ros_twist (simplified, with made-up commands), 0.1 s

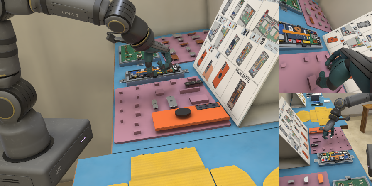R 452 145 54, 0 2 -100, 59 81 1, 11, tips 15 23 90, 14 56 91, 6 36 62. Base. Camera 667 -633 352, -32 86 -39, 95 28 -14

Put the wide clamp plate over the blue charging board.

twist: {linear: {x: 0.065, y: -0.122, z: -0.021}, angular: {x: 0.06, y: 0.05, z: -0.67}}
gripper: {position: 0.011}
thumb: {thumb_x: 0.000, thumb_y: 0.000, thumb_z: 0.000}
index: {index_x: 0.000, index_y: 0.000, index_z: 0.000}
middle: {middle_x: 0.000, middle_y: 0.000, middle_z: 0.000}
cmd_vel: {linear: {x: 0.000, y: 0.000}, angular: {z: 0.00}}
